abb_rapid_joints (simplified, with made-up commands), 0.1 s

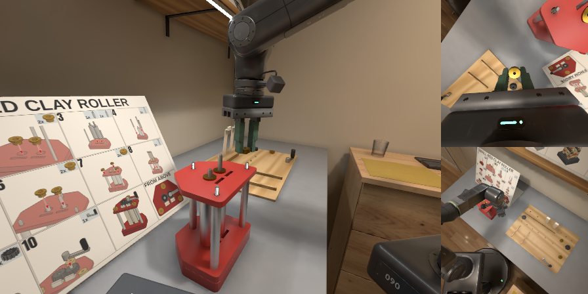R joints 31 27 90 0 63 -139, 408 -290 161, -1 0 -100, 95 31 -1, 25. Torso joints 424. Base. Camera 561 150 291, -20 -94 -28, -98 19 4
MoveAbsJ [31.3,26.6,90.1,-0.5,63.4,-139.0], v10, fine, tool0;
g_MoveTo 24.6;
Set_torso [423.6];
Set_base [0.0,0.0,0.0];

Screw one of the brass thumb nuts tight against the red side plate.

MoveAbsJ [25.5,26.7,86.2,0.1,67.2,-148.0], v400, fine, tool0;
g_MoveTo 0.0;
Set_base [0.0,0.1,0.0];
